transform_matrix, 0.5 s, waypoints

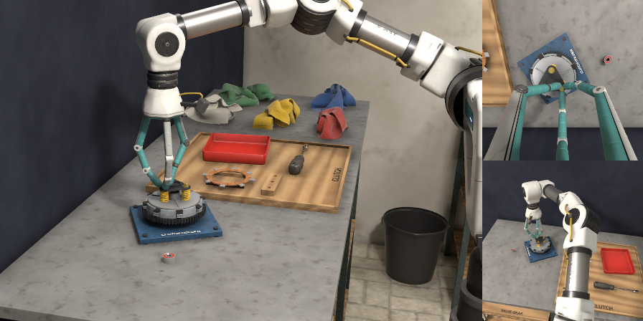R 675 30 104, -1 0 -100, 52 86 0, 7, tips 0 -10 199, 7 4 200, -11 5 200. Base. Camera 274 1241 609, 18 -92 -34, -98 -20 2
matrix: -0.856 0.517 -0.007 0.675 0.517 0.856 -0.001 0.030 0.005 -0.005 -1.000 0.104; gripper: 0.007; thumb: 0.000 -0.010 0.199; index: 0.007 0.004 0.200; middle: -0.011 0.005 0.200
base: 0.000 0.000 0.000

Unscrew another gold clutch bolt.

matrix: -0.728 -0.685 -0.001 0.676 -0.685 0.728 0.002 0.029 0.000 0.002 -1.000 0.104; gripper: 0.000; thumb: 0.000 0.002 0.195; index: -0.006 -0.004 0.193; middle: 0.005 -0.005 0.192
base: 0.000 0.001 0.000
